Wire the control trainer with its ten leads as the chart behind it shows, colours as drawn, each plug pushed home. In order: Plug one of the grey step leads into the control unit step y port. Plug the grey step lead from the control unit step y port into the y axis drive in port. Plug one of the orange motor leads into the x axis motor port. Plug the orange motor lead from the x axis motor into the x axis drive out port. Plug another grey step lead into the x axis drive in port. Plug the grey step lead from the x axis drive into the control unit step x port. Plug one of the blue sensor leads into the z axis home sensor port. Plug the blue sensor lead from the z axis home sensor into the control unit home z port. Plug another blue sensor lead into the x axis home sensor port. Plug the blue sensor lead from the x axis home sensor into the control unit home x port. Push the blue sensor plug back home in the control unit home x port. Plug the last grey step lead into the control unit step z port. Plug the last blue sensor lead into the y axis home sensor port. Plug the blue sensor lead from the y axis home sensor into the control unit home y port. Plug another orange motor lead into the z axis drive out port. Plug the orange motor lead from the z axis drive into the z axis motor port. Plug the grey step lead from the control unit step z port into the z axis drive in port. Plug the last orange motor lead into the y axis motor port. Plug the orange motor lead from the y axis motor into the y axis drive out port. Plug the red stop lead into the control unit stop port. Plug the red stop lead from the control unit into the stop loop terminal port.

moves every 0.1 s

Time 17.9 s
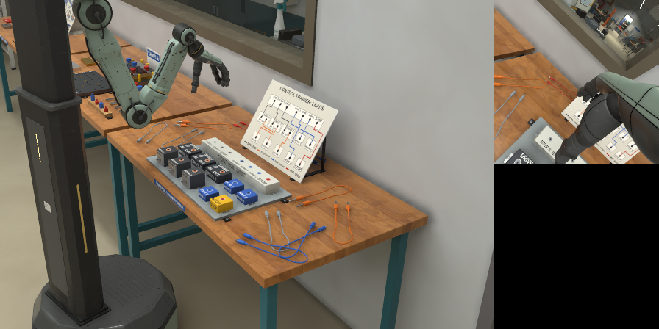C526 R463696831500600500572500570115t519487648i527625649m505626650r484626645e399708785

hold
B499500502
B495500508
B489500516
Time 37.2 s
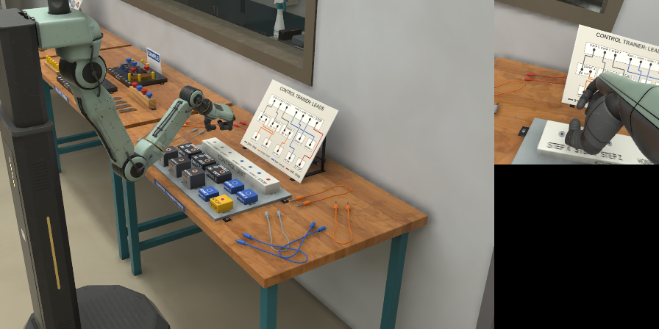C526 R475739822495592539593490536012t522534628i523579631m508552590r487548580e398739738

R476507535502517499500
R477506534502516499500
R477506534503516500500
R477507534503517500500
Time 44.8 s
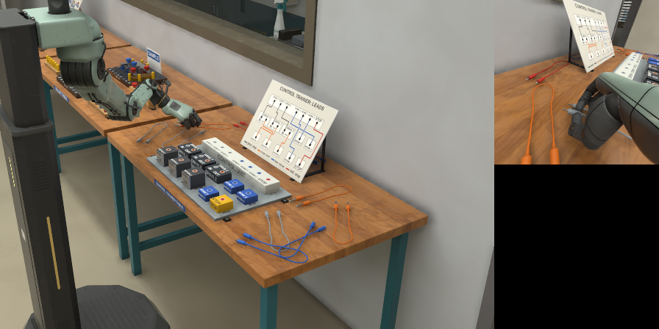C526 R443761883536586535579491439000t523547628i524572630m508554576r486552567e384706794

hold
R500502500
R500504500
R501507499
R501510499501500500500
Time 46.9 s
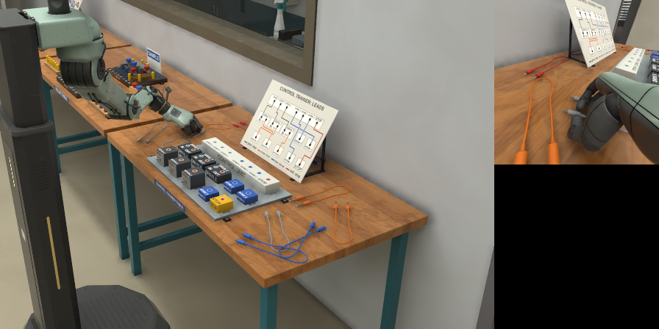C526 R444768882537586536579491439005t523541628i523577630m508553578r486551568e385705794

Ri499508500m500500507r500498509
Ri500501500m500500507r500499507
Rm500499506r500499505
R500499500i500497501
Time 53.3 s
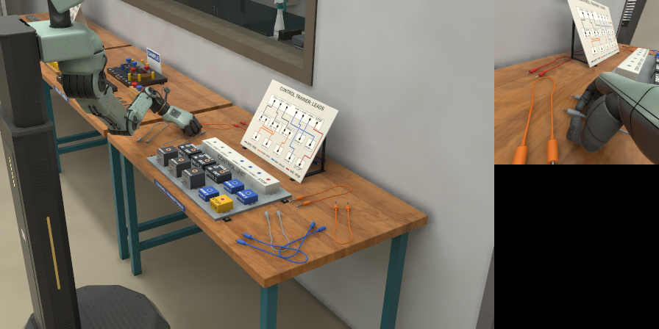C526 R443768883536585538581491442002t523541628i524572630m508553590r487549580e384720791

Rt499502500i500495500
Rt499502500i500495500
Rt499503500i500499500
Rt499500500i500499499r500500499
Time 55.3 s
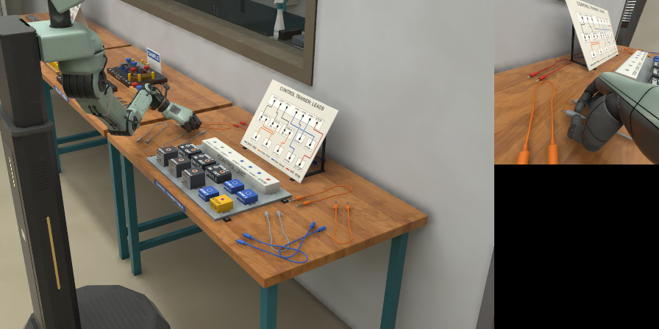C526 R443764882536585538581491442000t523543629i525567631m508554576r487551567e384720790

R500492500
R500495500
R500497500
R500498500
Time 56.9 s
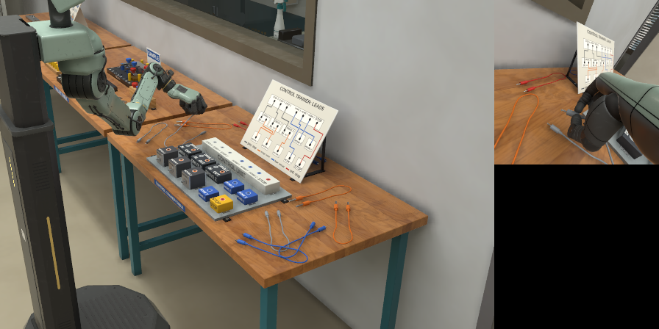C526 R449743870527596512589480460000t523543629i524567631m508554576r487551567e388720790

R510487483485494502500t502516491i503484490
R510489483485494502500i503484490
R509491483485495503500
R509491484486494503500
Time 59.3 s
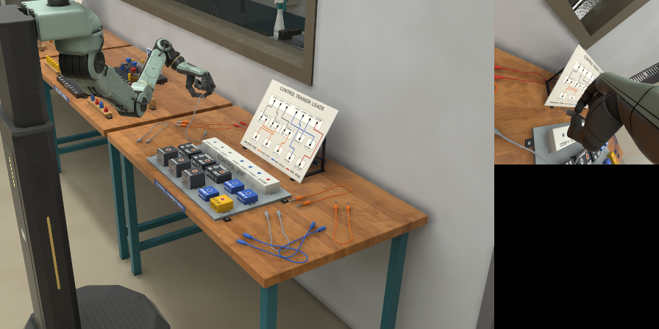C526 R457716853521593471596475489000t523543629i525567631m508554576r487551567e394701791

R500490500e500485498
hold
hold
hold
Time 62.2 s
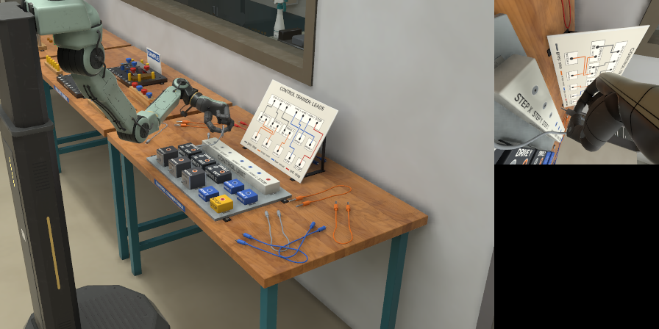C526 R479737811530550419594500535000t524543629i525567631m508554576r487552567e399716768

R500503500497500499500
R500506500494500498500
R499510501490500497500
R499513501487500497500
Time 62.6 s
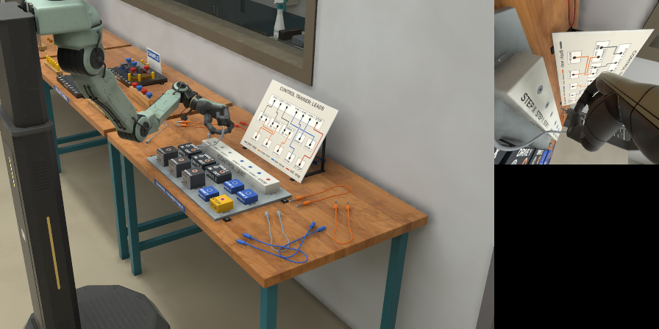C526 R479740811531542415594500534000t524543629i525567631m508554576r487552567e398715769

R499515501487499497500
R499513501489499497500t501509495i501491495
R499509500493500498500t501508496i501492496
R500504500497500499500t501510495i502491495
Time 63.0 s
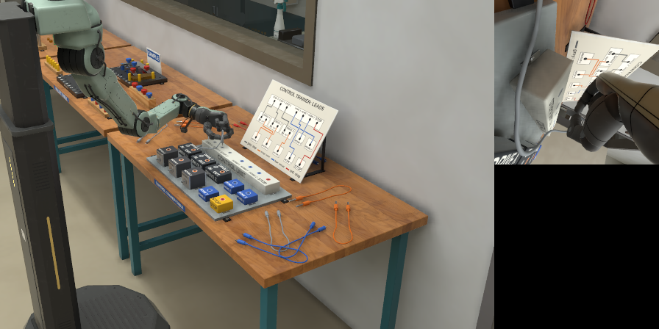C526 R479744811533526409594502535000t524543629i525567631m508554576r487552567e399712773

R500502500t501511494i502490494
Rt501508496i501493496
hold
hold
hold
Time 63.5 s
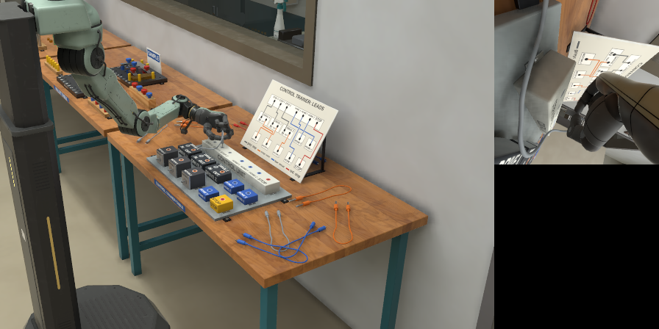C526 R479745811533525409594502535000t524543629i525567631m508554576r487552567e399712773

R500501500501500501500
R500502500502500501500
R500502500
R500502500
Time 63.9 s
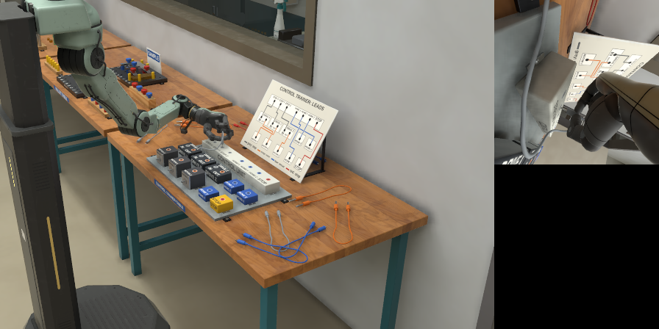C526 R479746811533527410594502535000t524543629i525567631m508554576r487552567e399713773

R500503500
R500504500
R500505500
R500505500
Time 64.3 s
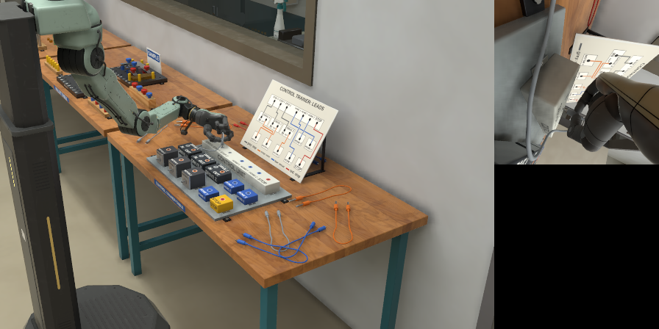C526 R479747811533527410594502535000t523543629i524567631m508554576r487552567e399712773

R500506500t502509495i502491495
R500506499t502511494i502489494r500499500
R500505499t502513494i502488493
Rt502514493i503487492
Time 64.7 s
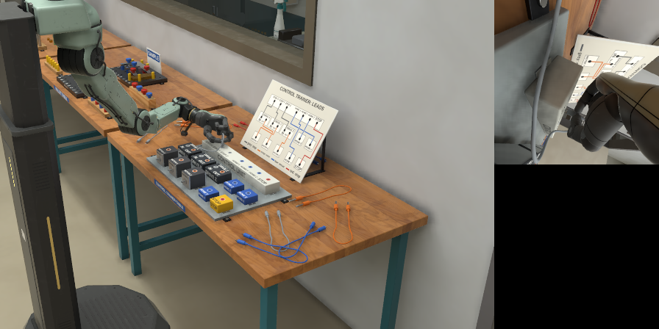C526 R479748811533527410594502535000t523543629i524567631m508554576r487552567e399712774

Rt503516492i503485491
Rt503516491i503484490
Ri501483489
hold
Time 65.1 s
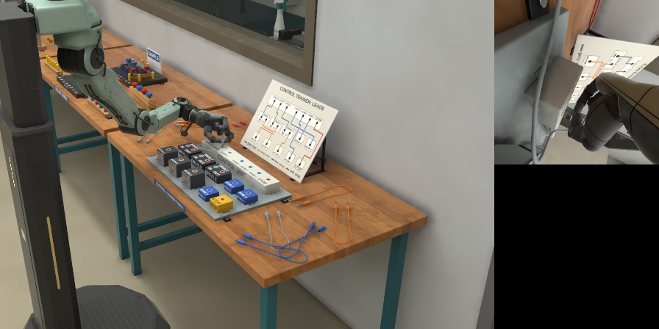C526 R479749811533528410594502535000t522544629i525567632m508554576r487551567e399712774

hold
R500502499t503513493i502486492
R500501499t502506497i501494497
R500500499t500499500i501500500
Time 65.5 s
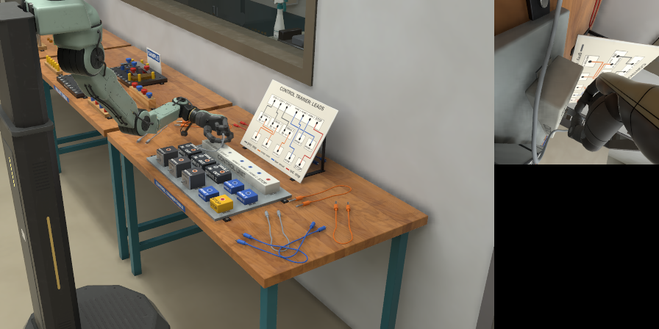C526 R479748811533528410594502535000t523544629i525567632m508554576r487551567e399712774

R501498499500500500500i501501500
R501496498t500499500i500501500
R500494498t500499500i500501500
R500493497t500497500i500503500
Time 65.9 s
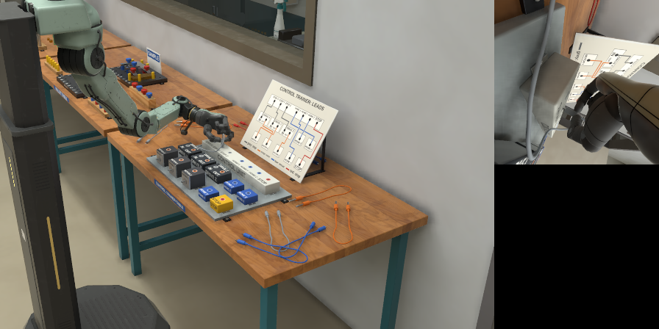C526 R479747811533528410594502535001t523542629i525569632m508554576r487551567e399713773

R501493498t500495500i499506499m500499503r500499502
R501496499t500497500m500498508r500499506
Rt500499500i499502499m500498509r500499506
Rm500499508r500499507
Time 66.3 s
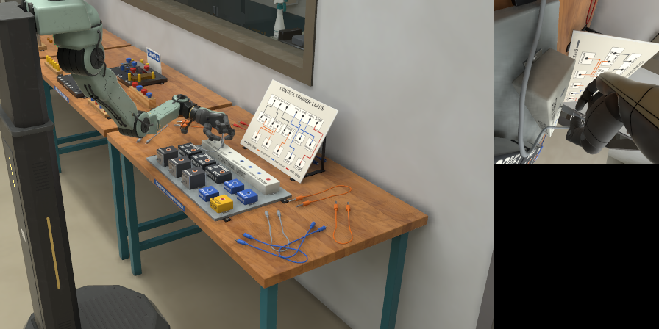C526 R479745810533528410594502535005t523539629i524574631m508552584r487550573e399713772

Rt500501500m500500506r500499506
Rt500503500i500498500r500499506
Rt500505500i500495500m500501502
Ri500495500
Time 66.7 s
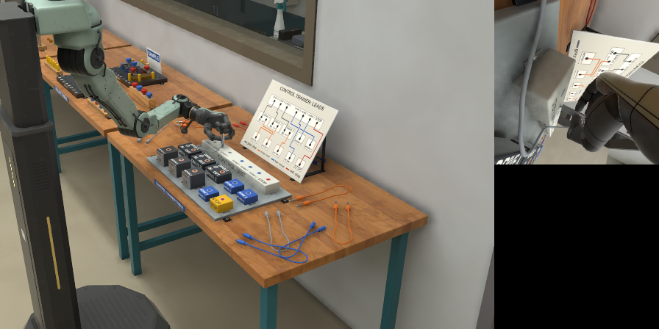C526 R479745810533528410594502535000t523542629i524571631m508552589r487549580e399713772

Rt499503500i500495500m500500501
Rt500503500i501495500
Rt500503500i501495500
Rt500499500i500499500
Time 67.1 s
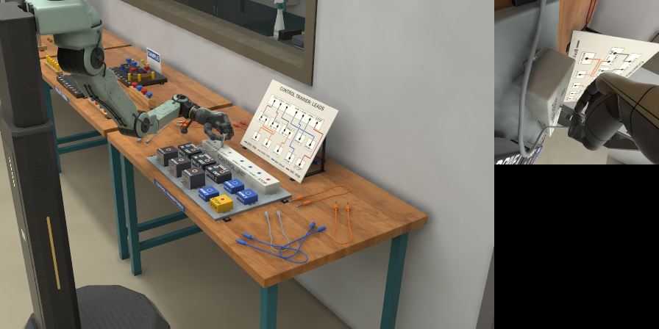C526 R479745810533528410594502535000t522545629i525566631m508552590r487549580e399713772

Rt501506496i501493496m500500498r500500498
Rt502514492i503487492m500499496r500500496
Rt502518490i503483490
Rt501514492i501486491m500500496r500500496
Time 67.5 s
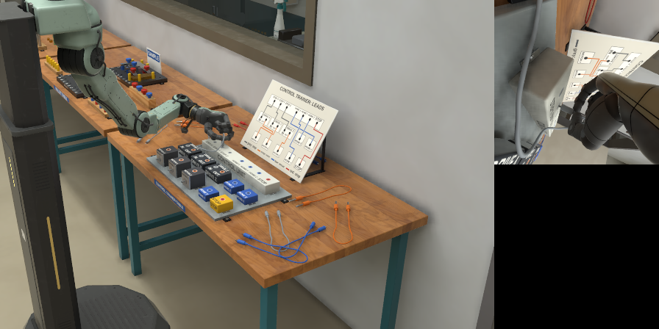C526 R480745810533528410594501535000t524547628i528566632m508551586r487549577e399713772

R499503500t501513494m500500496r500500497
R499504500t502513493i501485490m500500496r500500497
R498506499t501514493m500500496r500500497
R499508499
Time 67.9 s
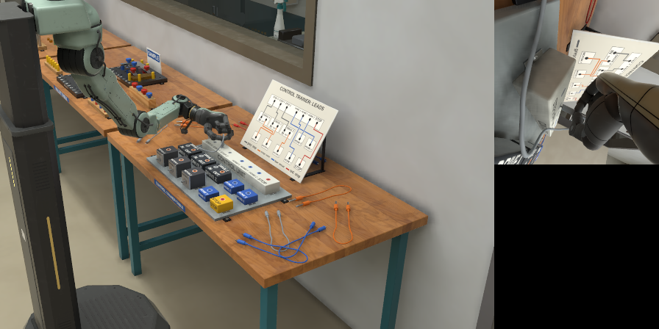C526 R479745810533528410594501535000t522548628i525566631m508552581r487549572e399713772

R499509499t503515492i504484490m500500497r500501497
R499511498i504483489m500501497r500501497
R499512498
R500513497m500501498r500501498
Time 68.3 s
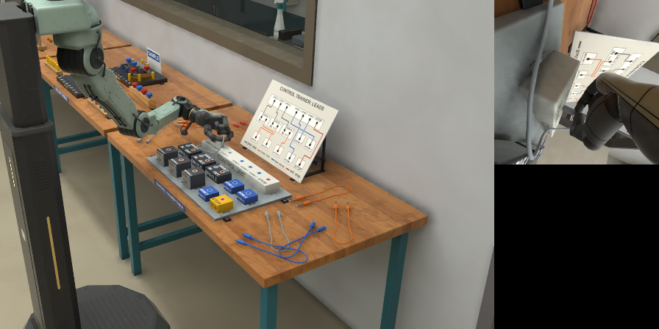C526 R479747810533528410594501535000t520548627i525566631m508553577r487550569e399713772

R500511497
R500511497
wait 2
Rt504513493i503485490m500501500
Rt503502497i501496495m500500505r500499505
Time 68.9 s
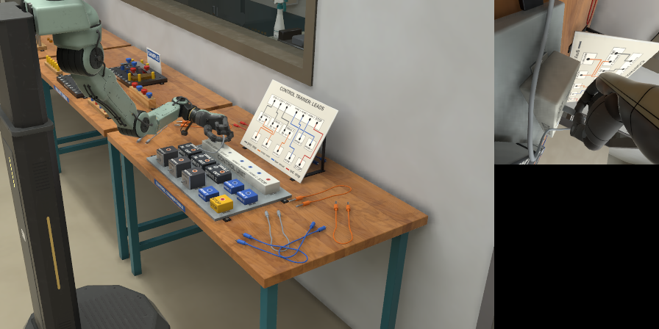C526 R479747810533528410594500535000t520548627i525566631m508553576r487551568e399713772

R500510497t503490502i499509498m500499511r500498510
Rt502486502i498513500m500500509r500499509
Rt503486503i498513501m500500507r500499507
R500501500t501492501i499507501
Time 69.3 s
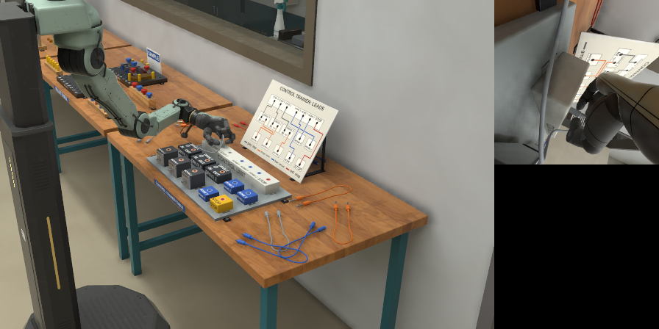C526 R479750809533528410594502535011t522535629i523578630m508553587r487549578e399714772

Rt501498500i500501500m500500503
hold
R500499500t500501500
R500499501
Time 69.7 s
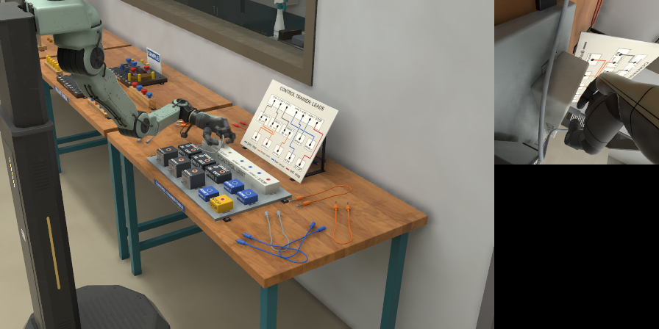C526 R479750809533528410594502535014t523533629i523579630m508553590r487548580e399714772

R500498501
R500496501
R500495501
R500496502
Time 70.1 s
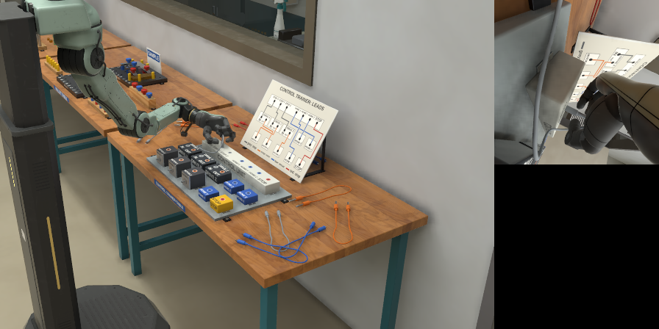C526 R479748810533528410594502535013t523533629i523579630m508553590r487548580e399713772

R499496504
R498496507
R497494510
R495492513
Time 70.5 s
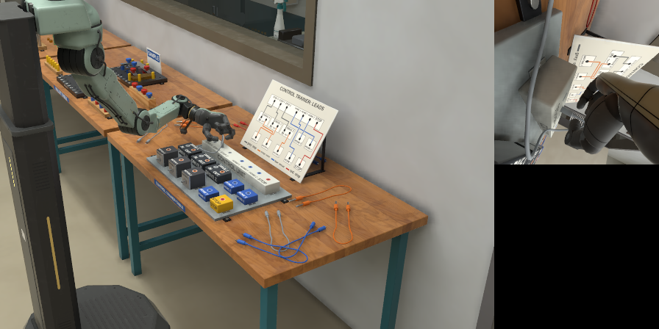C526 R478746813533528410594502535013t523533629i523579630m508553590r487548580e399711775

R494487515
R495481515
R496478514502500501500
R497477513504501501500
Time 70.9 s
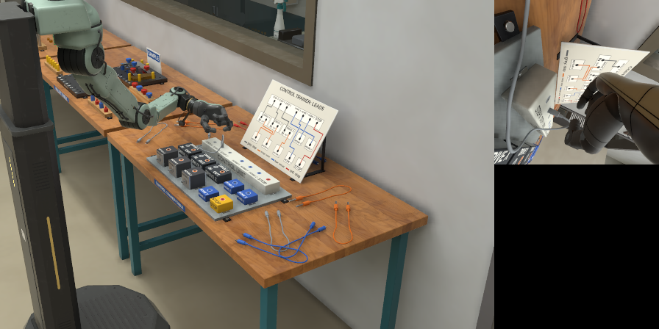C526 R476739819533529410594502535013t523533629i523579630m508553590r487548580e399708779

R498480512507501501500
R500483512511501501500
R501488511514501502500
R501494511515502502500
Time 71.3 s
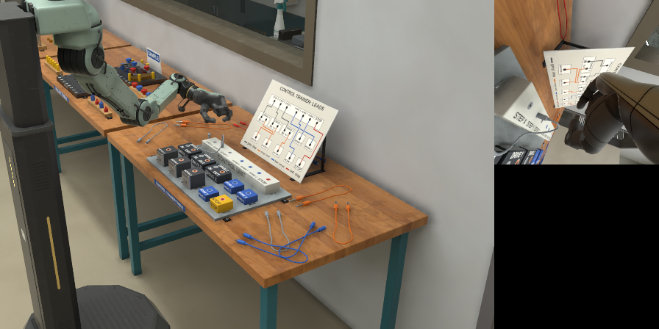C526 R475732825531543415594499534013t523533629i523579630m508553590r487548580e399706781

R501497511516502502500
R502498511517502502500
R502498511518501503500
R502498511518501503500
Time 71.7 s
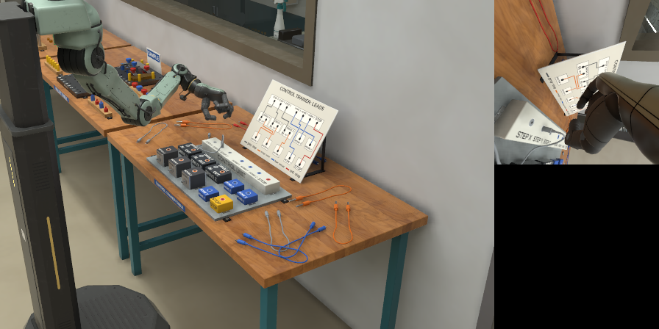C526 R476732831526565429595494530013t523533629i523579630m508553590r487548580e401706781

R501499510517502502500
R501499511517502502500
R501499511517501502500
R502499510517501502500
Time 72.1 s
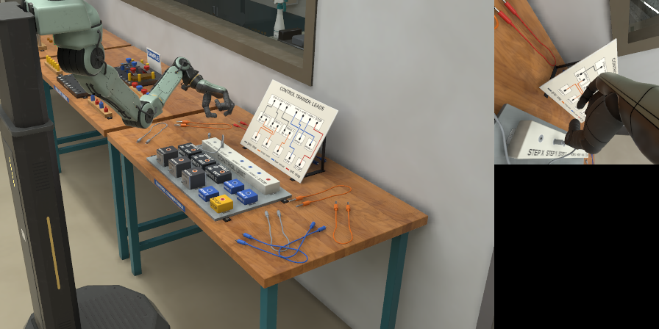C526 R476732836522582447596491526013t523533629i523579630m508553590r487548580e402707779

R502499508515502502500
R501499506513501502500
R500500505510501502500
R500500503506501501500
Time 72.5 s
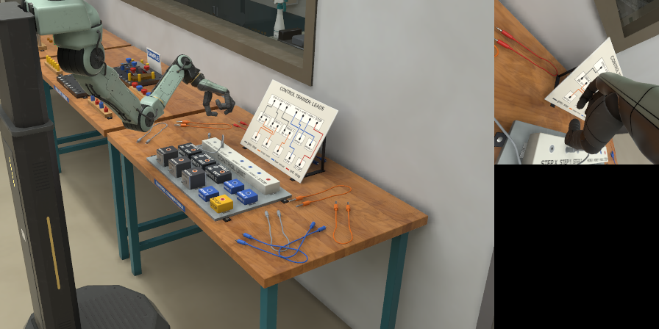C526 R476732840518592464597489522013t523533629i523579630m508553590r487548580e403709776

R501500502503500500500
hold
hold
hold
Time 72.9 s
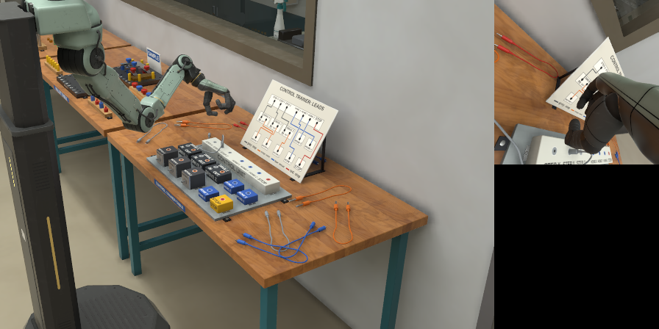C526 R476732841518592467597488522013t523533629i523579630m508553590r487548580e403709776

B496500500
B485500500
B471500500
B462500500
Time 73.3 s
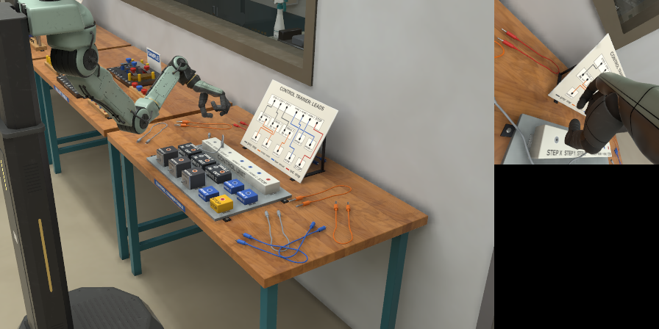C526 R470733837518592466597489522013t523533629i523579630m508553590r487548580e397709772

B461500500
B468500500
B482500500
hold
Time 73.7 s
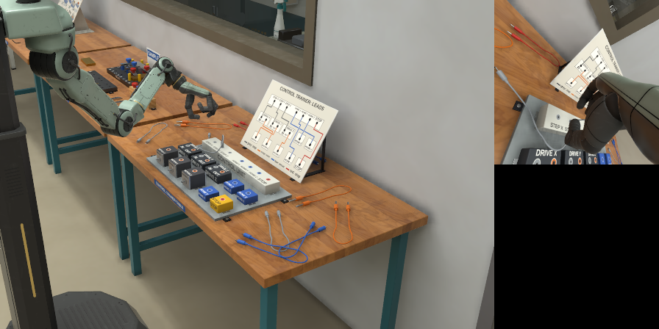C526 R459732830519592467597488522013t523533629i523579630m508553590r487548580e386709765

hold
hold
hold
hold
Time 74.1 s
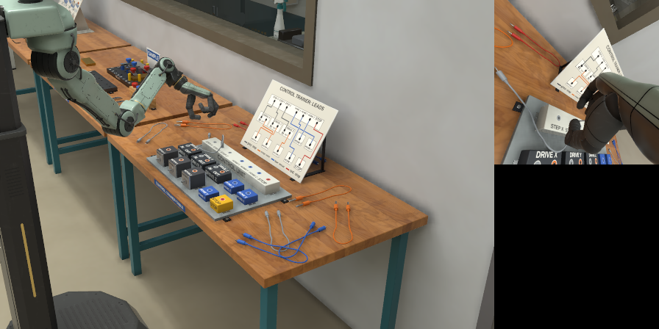C526 R459732830518592467597488522013t523533629i523579630m508553590r487548580e386709765

R500501502501500500500
R501502504503500501500
R501503506506501501500
R501503508509501501500
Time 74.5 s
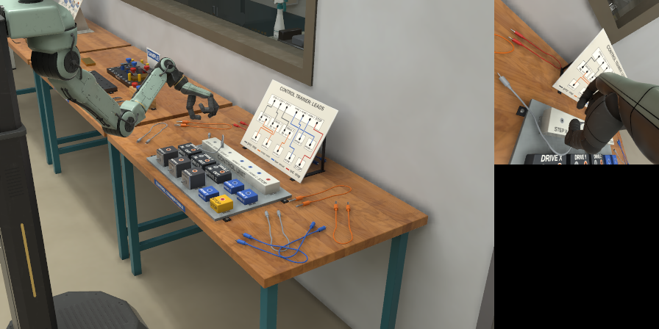C526 R460733833517595473597488520013t523533629i523579630m508553590r487548580e386709765

R502504512513501502500
R502506515515501502500
R502508516516501502500
R502509516516501502500
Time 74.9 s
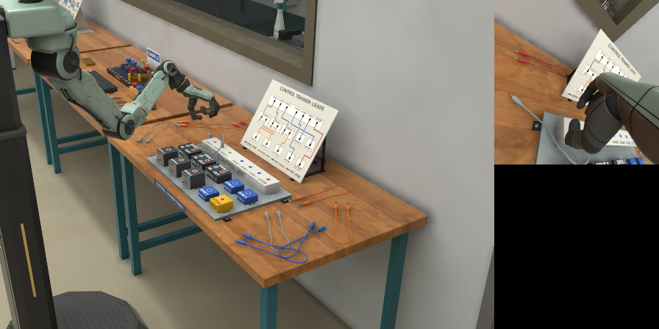C526 R460736841513599494598488516013t523533629i523579630m508553590r487548580e387711763

R502509516517502502500
R502510516517502502500
R502511517517501502500
R502512517517501502500
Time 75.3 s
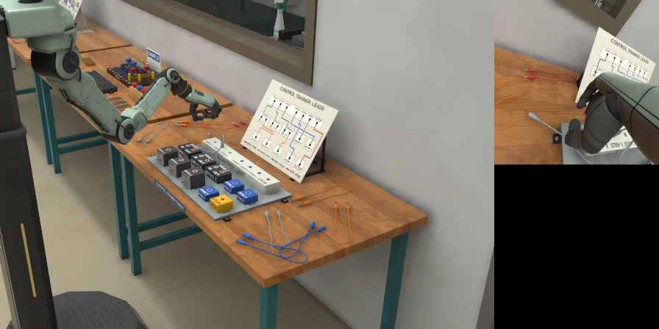C526 R461741849510598519599488510013t523533629i523579630m508553590r487548580e387714759

R502515516517501502500
R502518515517501502500
R502520514516501502500
R502523513515501502500
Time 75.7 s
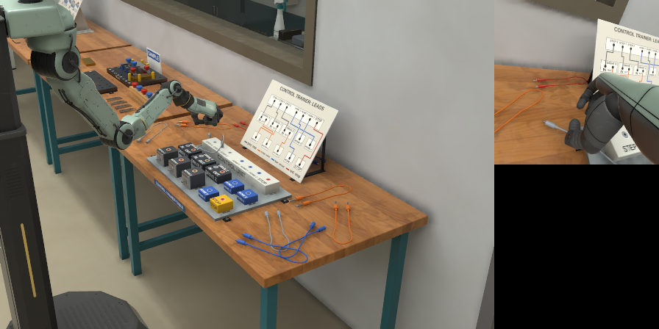C526 R462749857507591541599490506013t523533629i523579630m508553590r487548580e386717755

R501523511513501501500
R500521508510501501500
R500516504507501501500
R500510502
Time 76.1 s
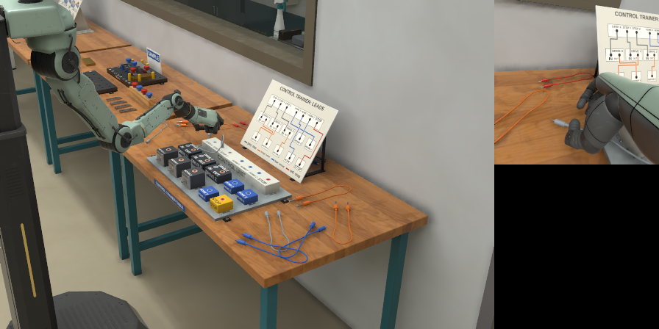C526 R462757861506585553600492503013t523533629i523579630m508553590r487548580e385719752

R500505501
R500502501501500499500
hold
R500500499500500500500
